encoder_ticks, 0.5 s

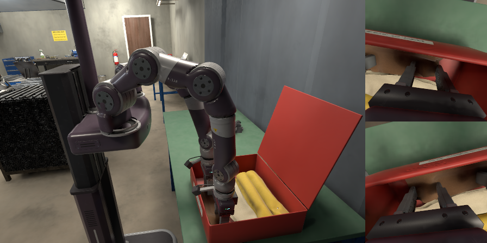R joints 25 54 38 83 28 8 -52, 373 -318 22, -1 8 -100, 2 100 8, 50. L joints -47 72 17 67 7 22 40, 370 -157 21, -1 -6 -100, 1 100 -6, 50. Torso joints 886. Base. Camera 195 -830 631, 10 91 -40, 99 -13 -4
2332,2666,2476,2991,2368,2143,1456,50,1514,2864,2242,2809,2129,2298,2502,50,886,0,0,2048

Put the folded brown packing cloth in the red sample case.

2347,2678,2464,2987,2350,2147,1459,50,1527,2851,2258,2830,2137,2278,2480,50,885,0,0,2048
